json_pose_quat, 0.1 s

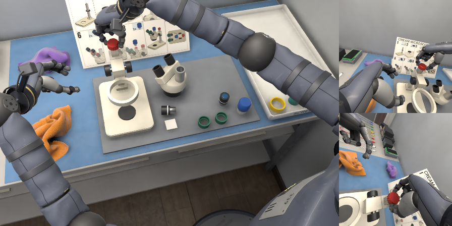R 734 17 1042, 0 0 -100, 89 46 0, 17, tips 11 25 125, 19 68 125, 7 45 69, -10 42 62, -22 41 55. L 688 184 1047, -9 -74 -67, -99 13 0, 56, tips 15 -12 124, 24 -82 125, 7 -82 125, -10 -40 66, -21 -39 59. Base. Camera 158 287 1671, 39 -34 -86, -63 -78 2
{"right": {"position": [0.734, 0.017, 1.042], "rotation": [0.001, 0.519, 0.855, -0.001], "gripper": 0.017, "thumb": [0.011, 0.025, 0.125], "index": [0.019, 0.068, 0.125], "middle": [0.007, 0.045, 0.069], "ring": [-0.010, 0.042, 0.062], "little": [-0.022, 0.041, 0.055]}, "left": {"position": [0.688, 0.184, 1.047], "rotation": [0.306, 0.603, -0.685, 0.271], "gripper": 0.056, "thumb": [0.015, -0.012, 0.124], "index": [0.024, -0.082, 0.125], "middle": [0.007, -0.082, 0.125], "ring": [-0.010, -0.040, 0.066], "little": [-0.021, -0.039, 0.059]}, "base": [0.000, 0.000, 0.000]}

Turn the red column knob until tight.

{"right": {"position": [0.733, 0.017, 1.043], "rotation": [0.001, 0.520, 0.854, -0.002], "gripper": 0.003, "thumb": [0.015, 0.025, 0.125], "index": [0.015, 0.069, 0.125], "middle": [0.007, 0.045, 0.068], "ring": [-0.010, 0.042, 0.061], "little": [-0.021, 0.041, 0.055]}, "left": {"position": [0.687, 0.184, 1.047], "thumb": [0.015, -0.011, 0.124], "index": [0.024, -0.082, 0.126], "ring": [-0.010, -0.041, 0.066], "little": [-0.021, -0.039, 0.060]}}
